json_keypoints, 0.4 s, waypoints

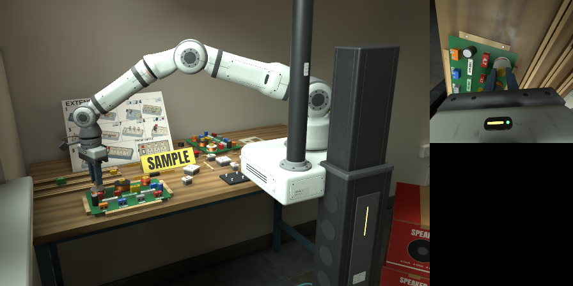R 305 663 64, 0 -2 -100, 92 39 -1, 20. Base. Camera -860 716 544, 88 -36 -31, -39 -92 -2
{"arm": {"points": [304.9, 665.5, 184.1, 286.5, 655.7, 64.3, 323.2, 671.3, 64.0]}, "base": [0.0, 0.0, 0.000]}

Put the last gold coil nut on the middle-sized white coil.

{"arm": {"points": [305.0, 665.1, 179.9, 295.8, 659.6, 60.0, 314.2, 667.4, 59.9]}}
